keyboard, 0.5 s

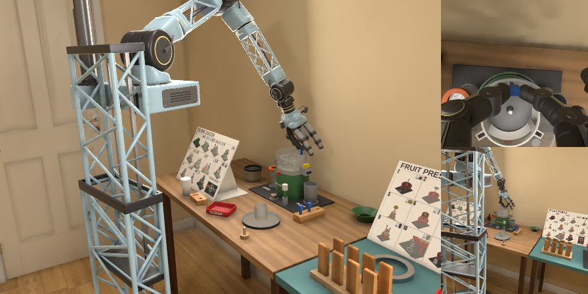R 343 476 1771, 32 94 11, 50 -7 -86, 7, tips 0 -17 175, 30 96 176, 0 14 178, -30 95 177. Camera 707, -1 25 97, 100 5 0

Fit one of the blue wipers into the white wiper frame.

> a3 f6 s1 k2 e1 l1 x7
